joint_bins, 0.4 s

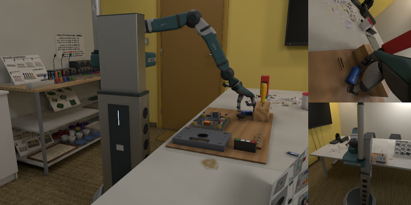R joints 78 71 82 -12 -16, 199 -630 40, -15 -8 -98, 42 -91 1, 47, tips 15 4 124, 15 89 125, 6 43 74. Torso joints 737. Base. Camera -1308 -726 416, 89 40 -22, 40 -91 -1

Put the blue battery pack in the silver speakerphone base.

128 132 125 127 128 123 128 130 128 128 126 128 128 128 128 128 128 128 128
